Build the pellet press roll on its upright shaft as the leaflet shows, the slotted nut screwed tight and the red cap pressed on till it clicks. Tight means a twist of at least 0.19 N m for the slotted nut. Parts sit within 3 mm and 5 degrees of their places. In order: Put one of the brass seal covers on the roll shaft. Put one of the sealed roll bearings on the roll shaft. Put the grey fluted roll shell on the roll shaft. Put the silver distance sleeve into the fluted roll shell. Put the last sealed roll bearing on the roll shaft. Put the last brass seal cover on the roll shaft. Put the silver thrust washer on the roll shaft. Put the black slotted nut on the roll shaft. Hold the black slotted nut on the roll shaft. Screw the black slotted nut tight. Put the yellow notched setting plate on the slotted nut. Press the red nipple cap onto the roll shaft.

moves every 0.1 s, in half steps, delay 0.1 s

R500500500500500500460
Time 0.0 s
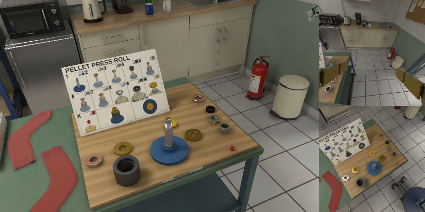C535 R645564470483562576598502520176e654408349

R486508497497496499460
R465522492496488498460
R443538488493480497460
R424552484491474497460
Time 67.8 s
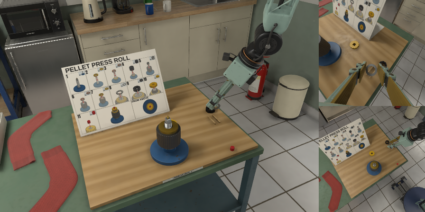C535 R550645470460588526554499584046e599459414

R462404466498484501500
R448418453497484499500
R437432444497484499500
R428452438498484501500
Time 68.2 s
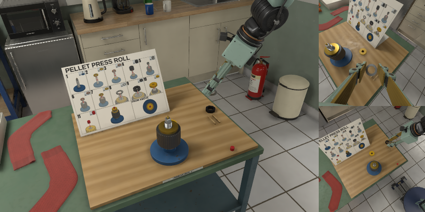C535 R543625463458588522545499589046e600444399

R422466432498484501500
R417482429498482501500
R416494424498482501500
R416500424499484503500
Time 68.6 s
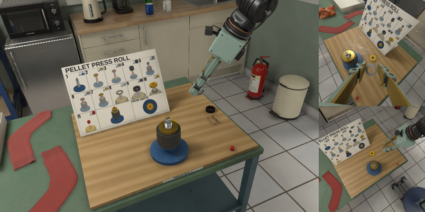C535 R527617450457588517535499594046e593438388

R417500426498484504500
R420500426497484502500
R425504433498486501500
R437514444498488501500
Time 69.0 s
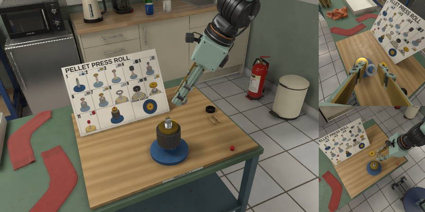C535 R510617435455588512525499597046e583438381

R454524458
R476526480498496504500
R491524494
R500514500
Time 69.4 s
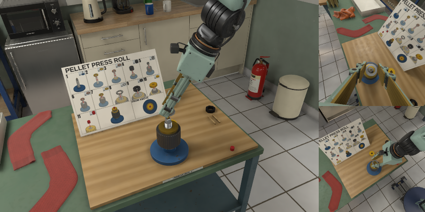C535 R500622426454588510520499598046e575441378

R501508502
hold
hold
hold
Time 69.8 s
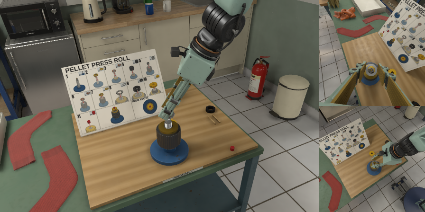C535 R500624426453588509519500598046e574443380

R500514500
R500528500
R498536501
R500532500
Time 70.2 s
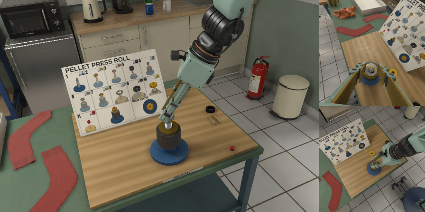C535 R500628426453588509519500598046e573445382

R502528499
R500524500
R500522500
R500522500500500500524
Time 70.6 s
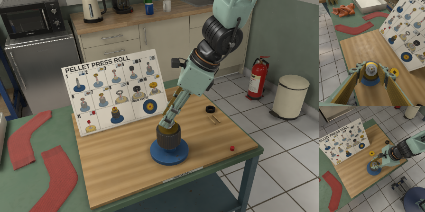C535 R500633426453588509519500598046e570449385

R500516500
hold
hold
R500500500
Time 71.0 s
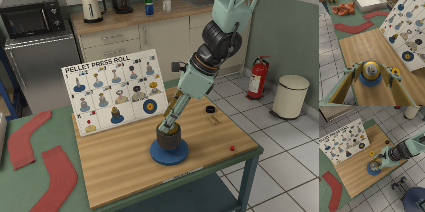C535 R500636426453588509519500598070e568451387

hold
hold
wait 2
R500474500
R502448503504494499500
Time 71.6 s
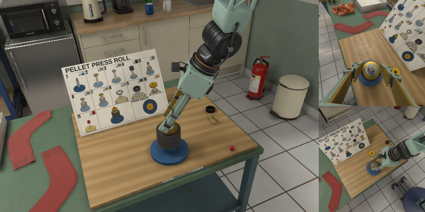C535 R500636426453588509519500598070e568451386

R510434510514472500500
R518442522522450500500
R531464542523440499500
R545486554524440496500
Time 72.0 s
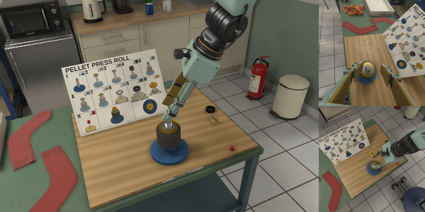C535 R503623429452587508495489599070e575444383

R546506560523440494500
R546514560523440494500
R546514560523438494500
R548516559523438491500
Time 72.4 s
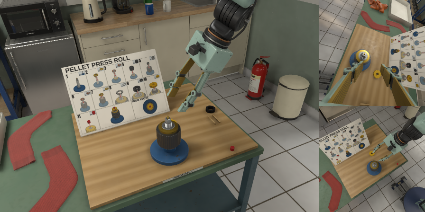C535 R512624441453588501453474584070e583445391

R548518559525438490500
R547516558525438490500
R545518559524438489500
R545518559524436486500
